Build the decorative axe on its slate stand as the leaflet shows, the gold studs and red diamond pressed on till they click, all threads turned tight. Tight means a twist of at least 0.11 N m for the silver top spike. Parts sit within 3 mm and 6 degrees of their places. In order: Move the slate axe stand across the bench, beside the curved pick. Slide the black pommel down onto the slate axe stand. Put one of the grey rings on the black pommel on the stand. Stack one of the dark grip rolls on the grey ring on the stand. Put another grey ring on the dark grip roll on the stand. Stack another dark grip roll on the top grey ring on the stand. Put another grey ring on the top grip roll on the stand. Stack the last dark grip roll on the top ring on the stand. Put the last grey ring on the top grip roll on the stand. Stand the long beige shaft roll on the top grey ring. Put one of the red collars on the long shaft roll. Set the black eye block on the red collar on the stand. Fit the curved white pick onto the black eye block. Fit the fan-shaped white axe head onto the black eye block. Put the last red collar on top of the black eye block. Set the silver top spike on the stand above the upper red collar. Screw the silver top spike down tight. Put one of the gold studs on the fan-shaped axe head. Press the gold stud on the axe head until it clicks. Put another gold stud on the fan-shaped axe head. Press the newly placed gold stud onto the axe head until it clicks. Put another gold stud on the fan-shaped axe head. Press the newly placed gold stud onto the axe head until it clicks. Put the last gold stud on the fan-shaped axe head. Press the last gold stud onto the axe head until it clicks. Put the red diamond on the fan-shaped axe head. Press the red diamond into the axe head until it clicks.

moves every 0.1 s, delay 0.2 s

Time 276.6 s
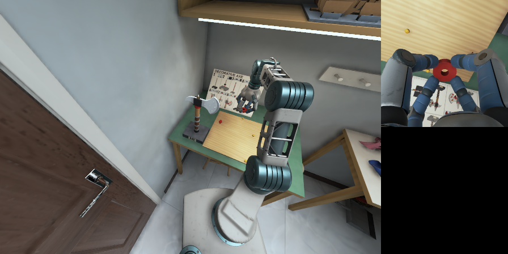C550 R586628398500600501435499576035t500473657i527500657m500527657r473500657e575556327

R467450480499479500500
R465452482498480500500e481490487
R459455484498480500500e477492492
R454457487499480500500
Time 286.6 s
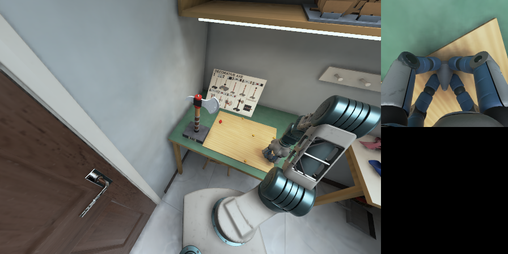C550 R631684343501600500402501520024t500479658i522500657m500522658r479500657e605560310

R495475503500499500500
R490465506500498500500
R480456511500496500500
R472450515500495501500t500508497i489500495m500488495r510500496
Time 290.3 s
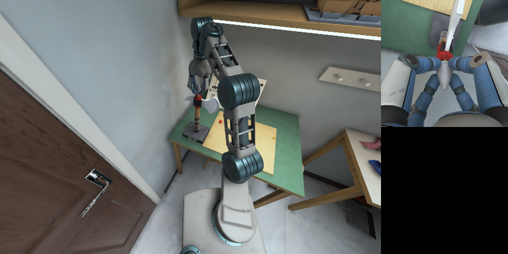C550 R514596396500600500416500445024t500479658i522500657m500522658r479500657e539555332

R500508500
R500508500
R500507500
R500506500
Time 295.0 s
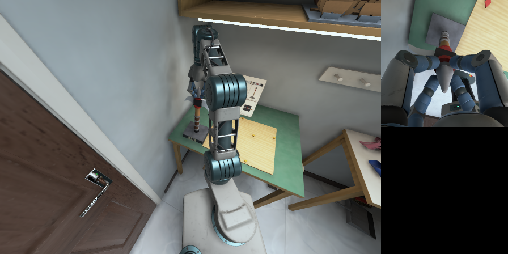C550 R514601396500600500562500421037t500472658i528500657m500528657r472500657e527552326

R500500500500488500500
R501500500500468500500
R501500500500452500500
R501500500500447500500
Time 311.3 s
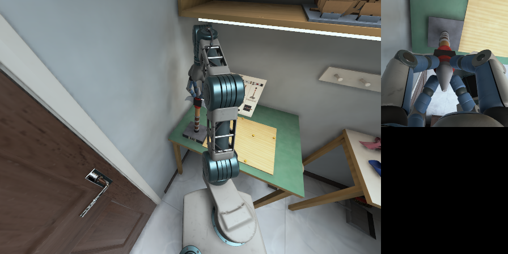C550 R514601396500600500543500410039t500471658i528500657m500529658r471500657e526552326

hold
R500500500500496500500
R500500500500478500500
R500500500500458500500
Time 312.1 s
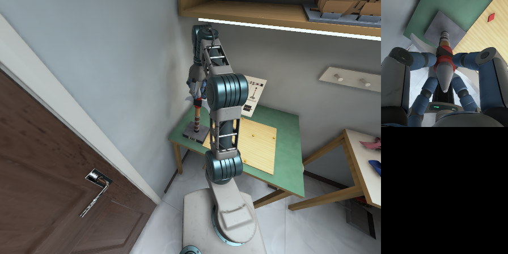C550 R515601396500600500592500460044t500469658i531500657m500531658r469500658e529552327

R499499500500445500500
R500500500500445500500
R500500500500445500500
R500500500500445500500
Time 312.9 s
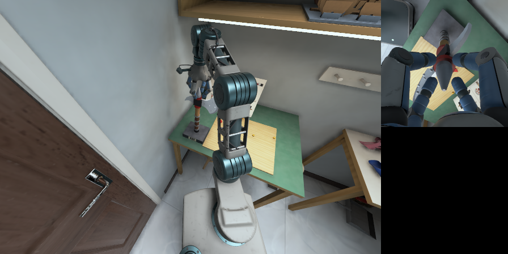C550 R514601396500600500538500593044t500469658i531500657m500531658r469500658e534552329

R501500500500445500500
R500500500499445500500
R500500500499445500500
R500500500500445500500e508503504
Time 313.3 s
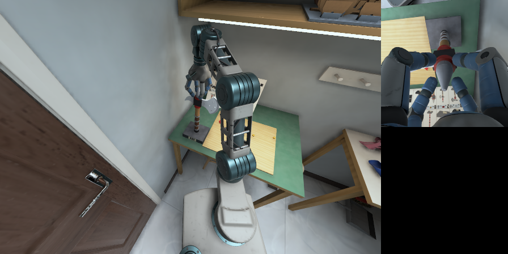C550 R515601396500600500459500591044t500469658i531500657m500531658r469500658e537553329

R500500500500445500500
R501500499500449500500
R500500500500467500500
R499500500
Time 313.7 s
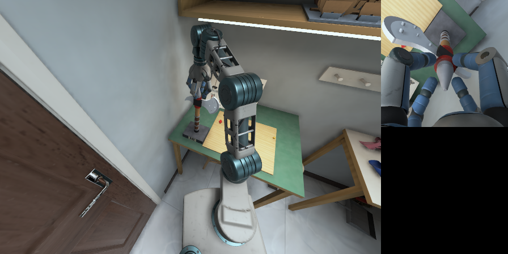C550 R515601396500600500407500536044t500469658i531500657m500531658r469500658e539554330

hold
Rt500506500i494500500m500494500r506500500
Rt500512500i488500500m500488500r512500500
Rt500513500m500488500r512500500
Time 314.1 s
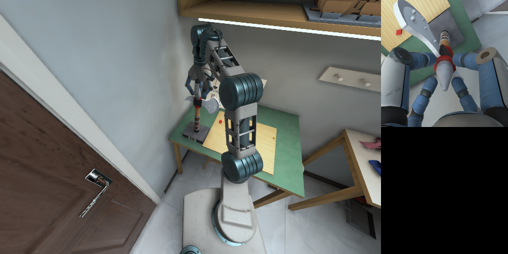C550 R514601396500600500403500526042t500470658i530500657m500530658r470500658e540554331

Ri491500500m500491500
Rt500503497i496500497m500496497r504500497
Rt500505495i491500494m500490494r509500494
R500501500500503500500t500506496i490500494r510500494
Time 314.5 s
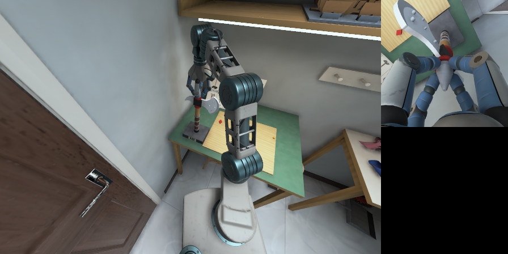C550 R514601396500600500403500526026t500478659i523500658m500522659r478500659e540554331

R500499500500522500500
R500499500500542500500i491500496m500492496r508500496
R500499500500553500500t500506497i490500496m500491496r509500496
R500499500500555500500t500507496i489500495m500489495r510500495
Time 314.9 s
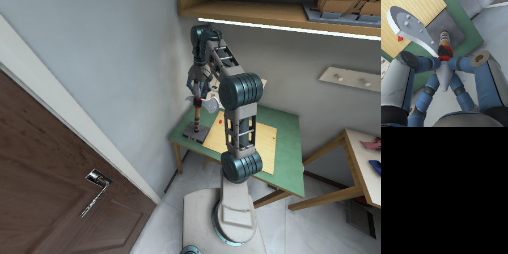C550 R514601396500600500416500554025t500478657i522500657m500521657r479500657e539554330

R500499500500555500500t500508496i487500494m500488494r512500494
R500499500500555500500t500509496i486500494m500487494
R500499500500555500500
R500498500501555500500
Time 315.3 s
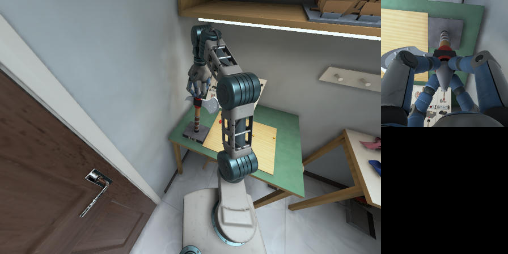C550 R515601396500600500480500598024t500478656i522500657m500521657r479500656e536553329

R500498500501555500500
R500499500500555500500
R500499500500555500500
R500498500500555500500
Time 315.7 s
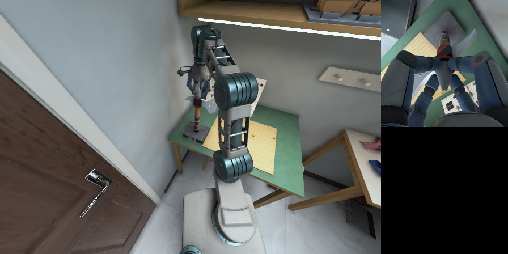C550 R515601396500600500556500583024t500478656i521500657m500521657r479500657e534552328

R500498500500555500500
R500498500500555500500
R500498500501555500500e497500499
R500498500501555500500
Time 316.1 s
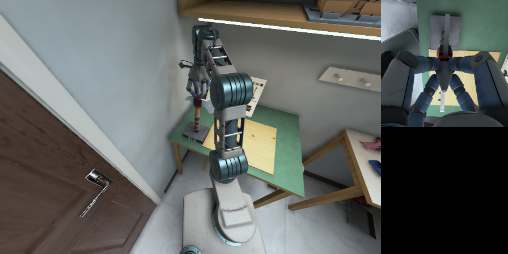C550 R514601396500600499599500517024t500479656i521500657m500521657r479500657e530552327

R500498500500555500500
R500499500500556500500t500508497i488499494r514499494
R500499500500556500500
R500500500500552500500
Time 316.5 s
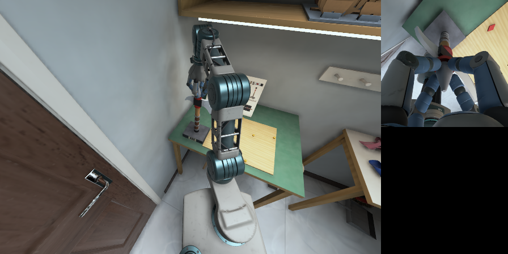C550 R515601396500600500581500442024t500479656i521500656m500522657r478500657e528552327

R500500500499533500500
R500500500499513499500
R500501500500503499500t500507497m500486493
hold
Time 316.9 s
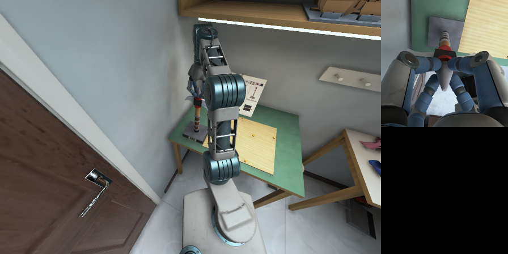C550 R515600396500600500544500410024t500479656i520500656m500522657r478500657e526552327

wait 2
Rt500503499i494500498m500493497r508500497
Rt500499500i501500500m500499500r501500500
Rt500498500i502500500m500502500r498500500
Rt500496500i504500500m500504500r496500500
Rt500494500i506500500m500506500r494500500
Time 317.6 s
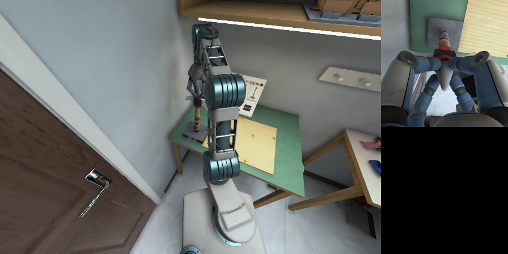C550 R515600396500600500544500410027t500478657i522500657m500523657r477500658e526552327

Rt500493501i507500501m500506500r494500500
Rt500496501i505500501m500504500r496500500
hold
hold
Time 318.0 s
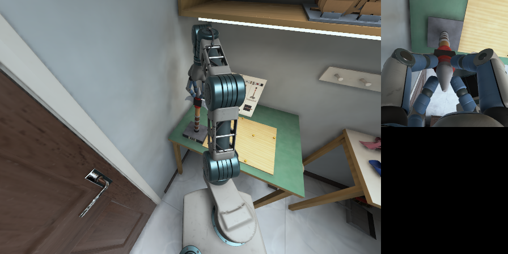C550 R515601396500600500543500410040t500471658i529500657m500529657r470500657e526552326

hold
R500491499
R500481500
R500474500
R500472500
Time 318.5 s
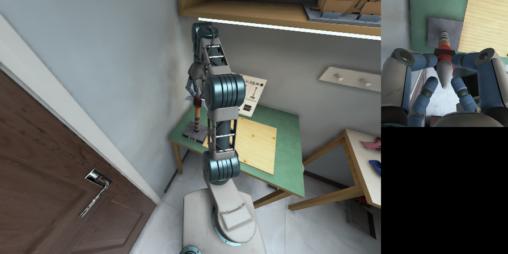C550 R514597396500600500543500410040t500471658i529500657m500530657r470500657e526552327

R500475500
R500481499
R500490499
hold
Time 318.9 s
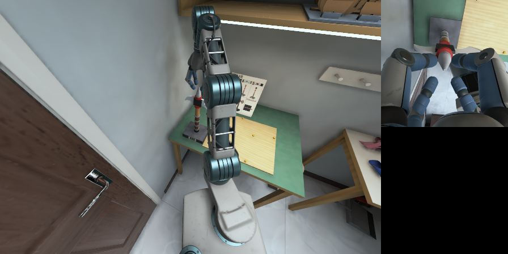C550 R514586396500600501543500410040t500471658i529500657m500530657r470500657e526555332

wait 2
Rt500496501i505500502m500503501r495500502
Rt500481505i521500505m500518505r479500505
Rt500460505i564500499m500541505r436500499
Rt500446500i576500489m500554501r425500489
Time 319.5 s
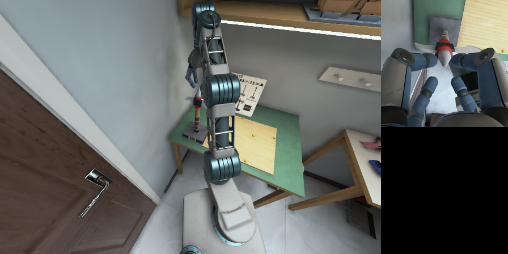C550 R514586396500600500543500410043t500469658i531500658m500531658r468500658e526555333

Rt500458496i567500482m500547496r434500481
Rt500473494i539500482m500531494r462500482
Ri519500488r482500489
Ri511500492m500506498r490500493
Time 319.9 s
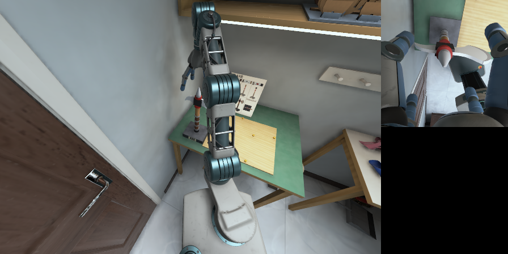C550 R514586396500600500543500410151t500414660i607500651m500584661r393500650e526555333

Ri507500494r493500495
R502498493500497500500t500512500i506500495m500489500r493500495
R505497480500491500500
R510497464500484500500t500511500m500489500
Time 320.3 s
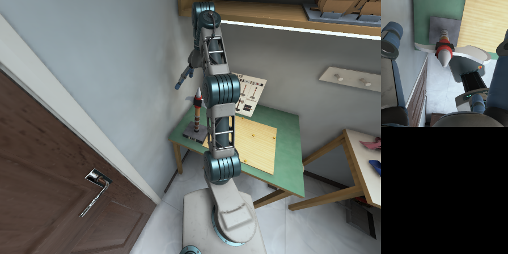C550 R514586395500600500544500410161t500407657i622500640m500593658r379500641e526555332

R516499453500478500500t500511499m500490499
R523506450500474500500t500511500m500490500
R530515453499472500500t500511500m500490500
R534524459499471500500t500512500m500489500e525497451
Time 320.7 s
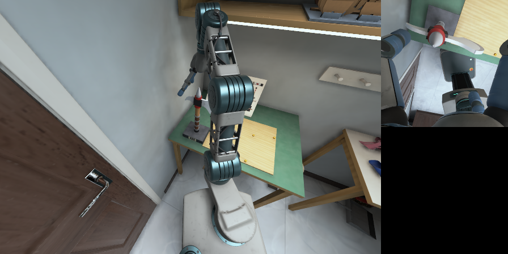C550 R520585380500600501565500424136t500424658i624500638m500578658r376500638e531547310

R538531466499472500500t500512500m500489500
R540537472499473500500t500511500m500490500
R540541477499474500500t500512500m500489500
R540543482499475500500t500512500m500489500
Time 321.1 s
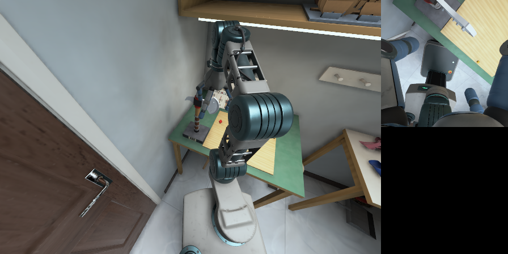C550 R534597364500600501590500457109t500439658i624500638m500566658r376500638e541547291

R541545485499476500500t500512500m500489500
R541546487500476500500t500512500m500488500
R541547489500477500500t500512500m500488500
R540548491500478499500t500513500m500487500
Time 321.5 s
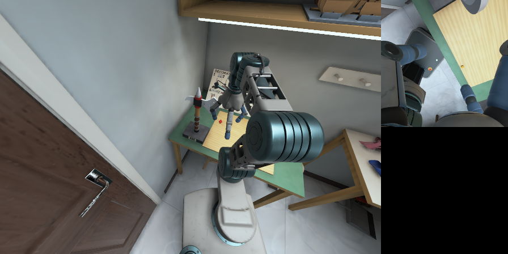C550 R551615356500600500600500493082t500453658i624500638m500554658r376500638e548549284

R539549491500479499500t500513500m500487500
R537550491501479499500t500513500m500487500
R537551490501479500500t500511500m500486500
R534549489500479500500t500506500m500486500
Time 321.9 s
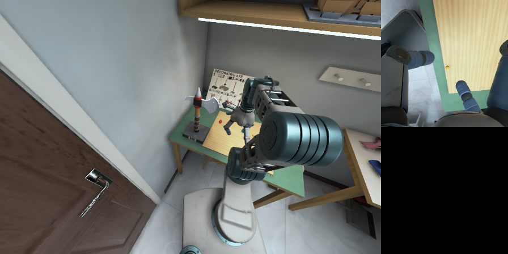C550 R568636352500600499597500525052t500469658i624500638m500539658r376500638e555547286

R530546489500481499500t500503499m500496499
R527542488501482499500t500505498i497500502m500494497r502500502e534498519
R522536487501484499500t500502500i499500500m500497499r501500500e543500512
R519531486501486500500t500503499i498500502m500493498r502500502e539502509
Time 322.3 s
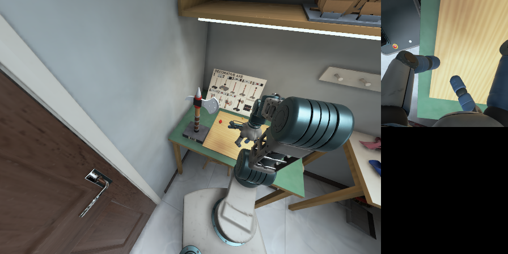C550 R581657347500600499585501552031t500477657i624500638m500527658r376500638e566546295

R514529486501487500500i496500504m500495499r503500503e530504510
R511526486501488500500t500499501i502500499m500500501r499500499e523506509
R511523486500489500500t500500501i501500499m500501500e518506507
R507514490500493500500t500501500i500500499m500499500r501500500e512505504
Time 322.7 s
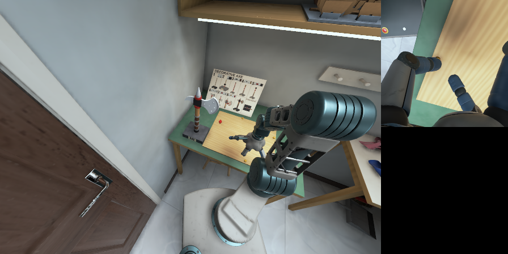C550 R588670341500600500573500569022t500480656i621500641m500521656r378500640e580548300

R502505496t500499500i502500498m500500501r499500499
Rr499500499
R500500500500500500500
hold
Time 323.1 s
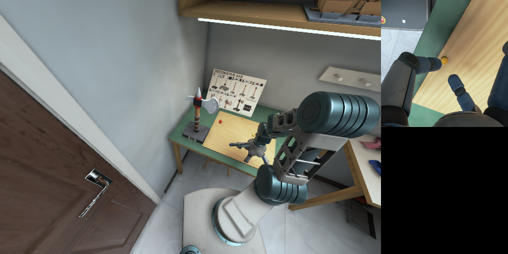C550 R591675338500600500566500575024t500480657i623500639m500522657r378500640e583549301

R500503500
R500511500
R501519500e508509516
R501522501e509512518
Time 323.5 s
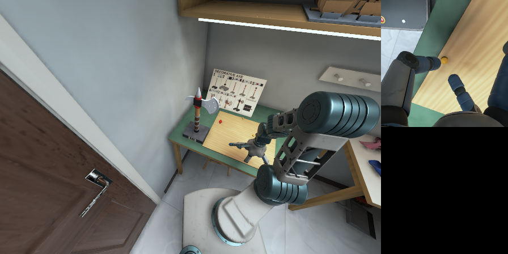C550 R591676338500600500566500575025t500478657i624500638m500523657r376500638e583550303

R501520500e507511515
R499514500
R500508500
hold
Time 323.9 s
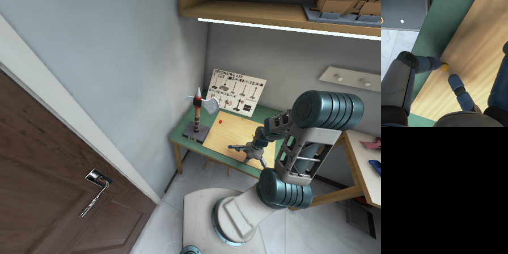C550 R591685338500600499566500575025t500478657i624500638m500522657r376500638e586554309

R499504499500499501500t500505500m500497501
Rm500494501
R498503498499500501500t500505500m500498501
Rt500500499m500497501
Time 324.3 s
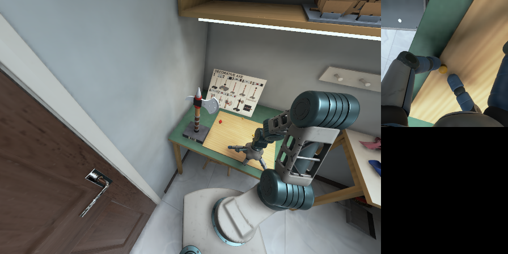C550 R591685339501600501566499575022t500479658i624500638m500520656r376500638e586554309

Rm500496500
hold
hold
Rt500503499i499500501m500499500
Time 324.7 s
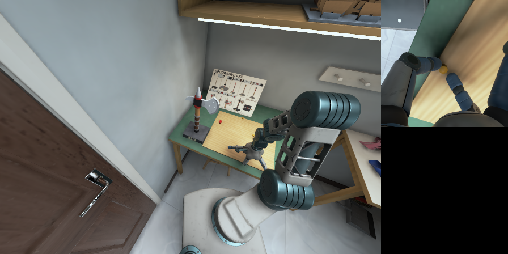C550 R591685339501600501566499575019t500479658i624500638m500516657r376500638e586554309

Rt500504499i495500505m500498499r505500504
Ri493500506r507500506
hold
Rt500502499i496500503r506500505
Ri495500504r506500505
